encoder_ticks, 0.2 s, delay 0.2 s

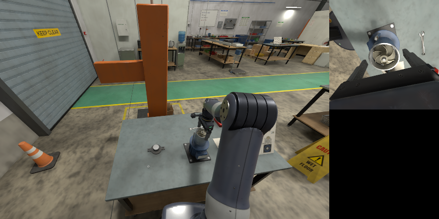R joints 7 37 80 0 63 70, 540 -59 1004, 0 0 -100, 98 22 0, 104. Torso joints 541. Base. Camera 28 160 1580, 79 6 -61, 8 -100 0
2128,2470,2953,2047,2768,2847,104,541,0,0,2048

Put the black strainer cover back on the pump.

2129,2452,2938,2047,2801,2846,104,541,0,0,2048
